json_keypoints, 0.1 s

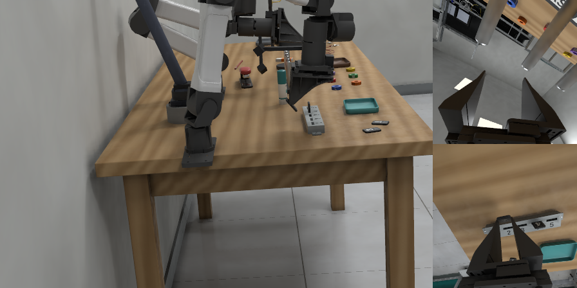R 285 -167 75, -13 2 -99, 2 100 2, 25. L 340 300 138, 99 -7 -10, 3 95 -31, 75. Camera 222 -1904 478, -7 96 -28, 99 5 -9
{"right": {"points": [299.9, -169.0, 194.3, 284.2, -189.2, 74.9, 285.2, -144.0, 75.6]}, "left": {"points": [220.7, 308.8, 150.6, 341.5, 345.5, 123.4, 338.2, 255.3, 153.3]}}

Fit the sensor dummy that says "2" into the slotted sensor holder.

{"right": {"points": [300.1, -169.3, 183.3, 285.9, -189.5, 63.9, 286.8, -145.6, 64.4]}}
